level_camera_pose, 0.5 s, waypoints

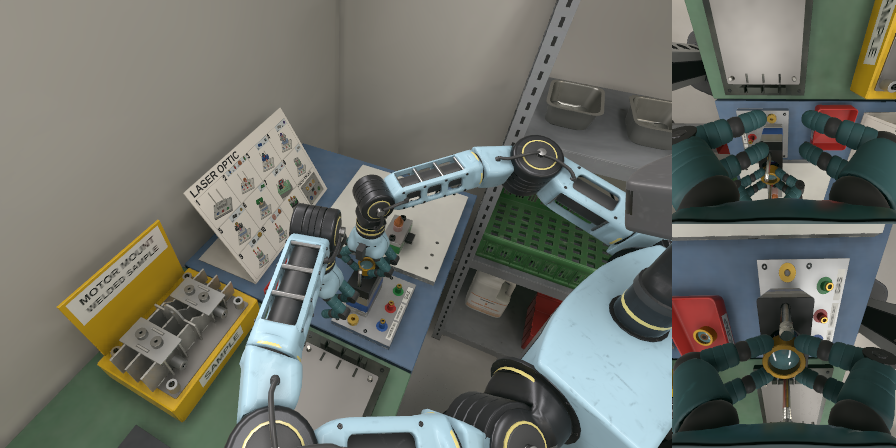R 71 708 534, 0 100 0, 89 0 -46, 17, tips 19 -16 108, 19 17 108, -19 18 109, -19 -18 109. L -30 641 395, 0 100 0, -89 0 45, 30, tips 19 23 109, 19 -23 109, -19 -23 109, -19 23 109. Base. Camera 825, 0 72 69, 100 0 0
R518677384500600500589500454017t500500500i500500500m500500500r500500500 L492660349500600500411500545030t500500500i500500500m500500500r500500500 B500500500

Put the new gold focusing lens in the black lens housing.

R518680383500600500589500455003t500503498i500495497m500495497r500506497 L492660349500600500411499545029 B499501500
